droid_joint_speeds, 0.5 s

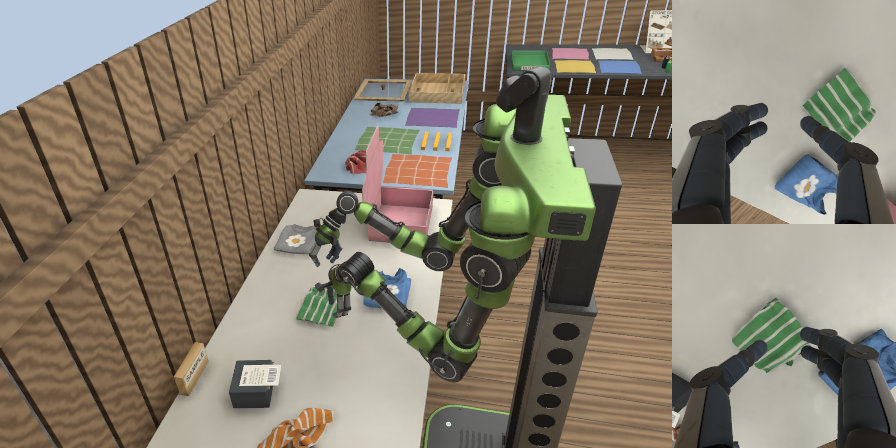R joints 5 17 105 33 -86 130, 620 -210 162, 17 0 -99, -64 -76 -11, 36, tips 0 -27 146, 12 26 146, -12 26 146. L joints -24 6 118 13 -78 153, 525 12 162, 21 0 -98, 62 -77 14, 36, tips 0 27 145, 12 -26 146, -12 -26 146. Torso joints 635. Base. Camera 152 1161 1299, 24 -79 -56, -97 -24 -7

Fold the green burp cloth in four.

[0.03, 0.06, -0.26, 0.20, -0.17, -0.49, 0.68, 0.000, -0.004, 0.000, 0.000, 0.004, 0.000, 0.000, 0.004, 0.000, 0.00, 0.00, 0.00, 0.00, 0.00, 0.00, 0.71, 0.000, 0.000, 0.000, 0.000, 0.000, 0.000, 0.000, 0.000, 0.000, 0.000, 0.000, 0.000, 0.000]
